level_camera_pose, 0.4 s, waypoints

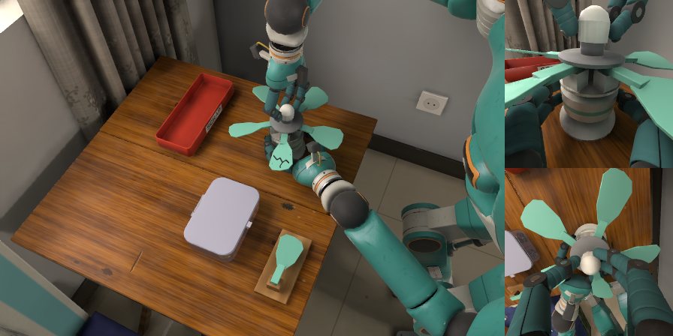R 36 688 620, -1 100 -1, 64 1 77, 22, tips 0 -20 145, 12 14 145, -12 24 147. L 43 772 614, -47 13 87, 88 0 47, 69, tips 0 44 145, 12 -42 146, -12 -42 147. Base. Camera 1451, -4 82 57, 100 4 0
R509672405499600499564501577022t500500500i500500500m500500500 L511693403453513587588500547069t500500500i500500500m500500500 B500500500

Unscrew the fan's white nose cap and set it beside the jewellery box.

R510672405500600499599501512035t500495500i500512502m500502500 L511693403453513587588500547054t500461489i500532493m500533493
